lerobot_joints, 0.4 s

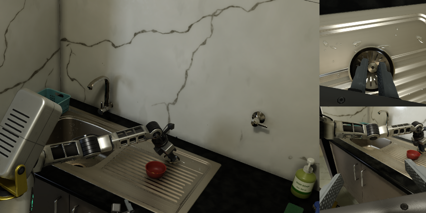R joints 42 29 -8 121 -68 83 -40, 348 -67 1080, -8 97 -22, 96 14 26, 110. L joints 75 31 -36 29 -141 66 15, 693 475 875, 52 18 -84, 42 -91 6, 18. Torso joints 315. Camera 223 -1062 2021, 21 85 -48, 98 -19 10
{"right_j1.pos": 41.6, "right_j2.pos": 29.3, "right_j3.pos": -8.3, "right_j4.pos": 120.9, "right_j5.pos": -68.4, "right_j6.pos": 82.7, "right_j7.pos": -39.7, "right_grip.pos": 100, "left_j1.pos": 75.4, "left_j2.pos": 30.9, "left_j3.pos": -36.1, "left_j4.pos": 29.2, "left_j5.pos": -141.5, "left_j6.pos": 66.0, "left_j7.pos": 14.8, "left_grip.pos": 16, "t1.pos": 315.3}

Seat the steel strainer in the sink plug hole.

{"right_j1.pos": 41.5, "right_j2.pos": 29.4, "right_j3.pos": -8.2, "right_j4.pos": 120.9, "right_j5.pos": -68.4, "right_j6.pos": 82.7, "right_j7.pos": -39.7, "right_grip.pos": 100, "left_j1.pos": 76.1, "left_j2.pos": 30.9, "left_j3.pos": -36.3, "left_j4.pos": 29.2, "left_j5.pos": -141.4, "left_j6.pos": 66.5, "left_j7.pos": 14.7, "left_grip.pos": 9, "t1.pos": 315.3}
